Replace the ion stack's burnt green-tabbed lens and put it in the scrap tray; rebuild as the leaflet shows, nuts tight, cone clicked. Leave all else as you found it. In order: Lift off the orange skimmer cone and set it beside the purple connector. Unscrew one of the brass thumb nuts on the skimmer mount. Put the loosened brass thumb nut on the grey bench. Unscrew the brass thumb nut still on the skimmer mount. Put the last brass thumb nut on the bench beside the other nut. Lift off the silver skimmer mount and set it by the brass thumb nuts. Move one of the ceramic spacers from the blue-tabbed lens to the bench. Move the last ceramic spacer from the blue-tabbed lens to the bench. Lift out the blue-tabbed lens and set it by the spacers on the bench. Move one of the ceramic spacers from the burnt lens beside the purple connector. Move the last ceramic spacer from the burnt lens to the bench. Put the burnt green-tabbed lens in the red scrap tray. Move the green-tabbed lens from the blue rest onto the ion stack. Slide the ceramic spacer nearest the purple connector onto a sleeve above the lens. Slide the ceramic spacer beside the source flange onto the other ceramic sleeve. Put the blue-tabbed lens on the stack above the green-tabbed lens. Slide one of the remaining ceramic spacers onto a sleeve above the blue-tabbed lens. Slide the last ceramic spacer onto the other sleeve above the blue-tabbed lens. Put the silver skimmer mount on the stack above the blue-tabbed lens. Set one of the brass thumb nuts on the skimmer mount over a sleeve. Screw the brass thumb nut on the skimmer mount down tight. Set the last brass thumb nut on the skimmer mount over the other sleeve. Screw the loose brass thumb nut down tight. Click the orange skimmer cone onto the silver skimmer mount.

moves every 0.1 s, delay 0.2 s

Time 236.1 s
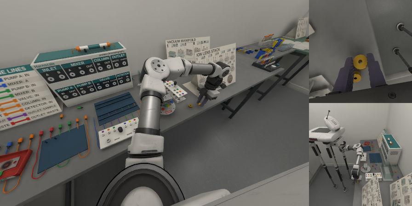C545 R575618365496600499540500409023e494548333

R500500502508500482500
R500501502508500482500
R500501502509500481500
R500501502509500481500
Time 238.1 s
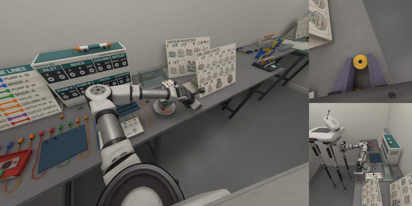C545 R575623367569566530540500408026e449567324

hold
R500501501500500502500
R499501501497500508500
R499500501494500514500
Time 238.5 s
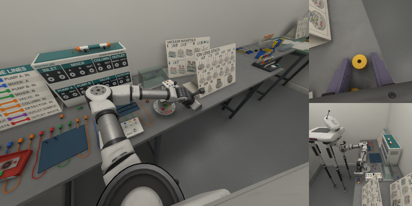C545 R575623367568567530540501408036e449567324

R498499500492500518500
R499498499492500519500
R499498499492500519500
R499498499491500519500
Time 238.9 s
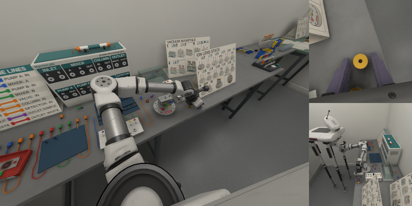C545 R575622367552582523540501408036e459557327

R499499499491500518500
R499499499492500518500
R499500500492500519500
R500500500492500519500
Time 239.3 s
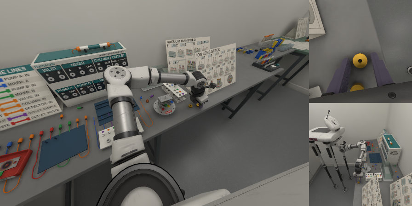C545 R574622367526596512540501408036e472551330

R500501500492500519500
R499502500492500517500
R500501500495500511500
R500501500498500505500
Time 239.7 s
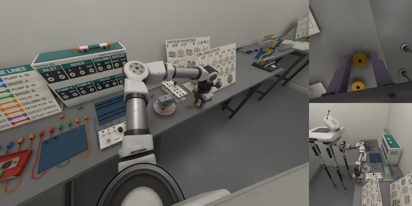C545 R574622367502600501540500408036e488549333

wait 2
R500500500
R500501500
R500503501
R500505501500500500464
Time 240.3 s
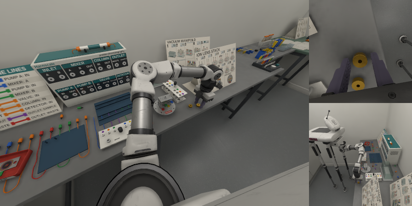C545 R574622367500600500540501408036e491549333

hold
hold
hold
hold
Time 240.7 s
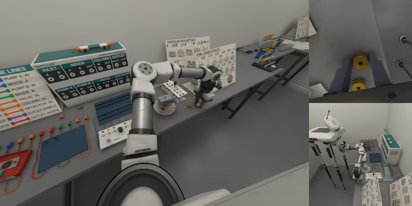C545 R574623367500600500540501408023e491550333

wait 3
R500493500
R500484500500499500500
R500471500500493500500
R500463500500485500500e498492497
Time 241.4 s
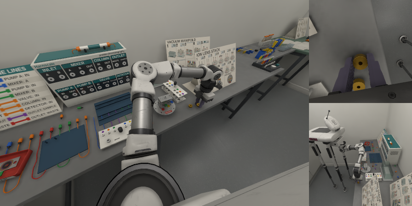C545 R574619367500600501541501409023e491548333

R499460500500473500500e496498499
R497463500500464500500e495500500
R492465499500460501500e493499499
R488467498500460501500e490492496
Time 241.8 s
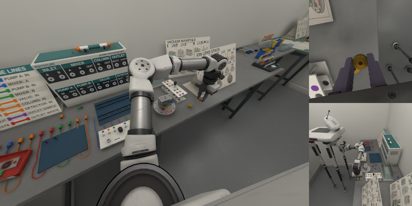C545 R574604367500600501573500432023e489546332

R480472498500459500500e483495496
R474476497500459500500e477494494
R468484496499459500500e471493492
R466489495499459500500e469498493
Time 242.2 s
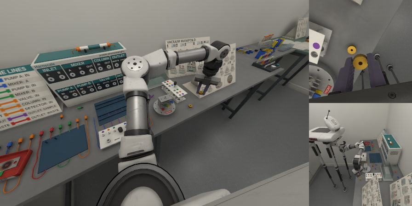C545 R565593366500600500598500482023e483544330

R465496495500459500500e467501492
R464500496500459501500e468498489
R464501496500459501500e468496487
R464501495500459500500e468503489
